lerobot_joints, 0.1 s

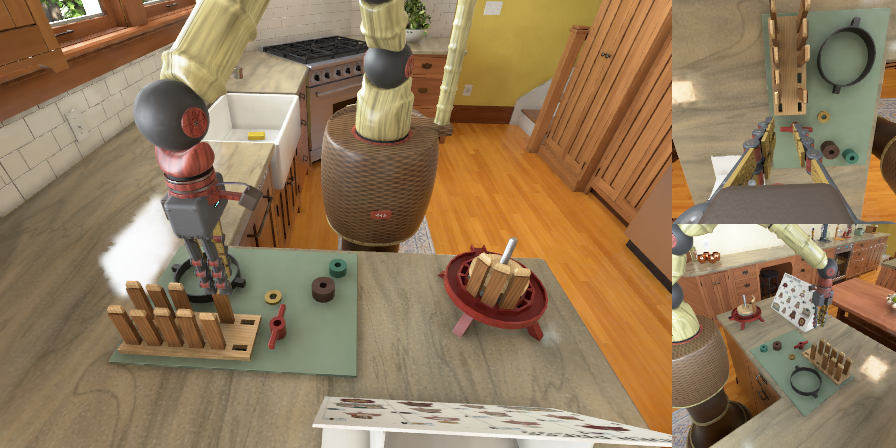R joints 30 28 25 76 1 51 62, 629 -328 223, 0 1 -100, -100 4 0, 28. Torso joints 413. Base. Camera 1028 -127 653, -79 -1 -62, -2 100 1
{"j1.pos": 29.6, "j2.pos": 27.7, "j3.pos": 24.8, "j4.pos": 75.9, "j5.pos": 1.1, "j6.pos": 50.8, "j7.pos": 61.8, "grip.pos": 21, "t1.pos": 413.3, "forward.pos": 0.0, "left.pos": 0.0, "turn_left.pos": 0.0}

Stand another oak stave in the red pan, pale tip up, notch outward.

{"j1.pos": 33.4, "j2.pos": 34.0, "j3.pos": 23.3, "j4.pos": 69.8, "j5.pos": 0.6, "j6.pos": 51.7, "j7.pos": 58.3, "grip.pos": 21, "t1.pos": 413.2, "forward.pos": 0.1, "left.pos": -0.1, "turn_left.pos": 0.0}
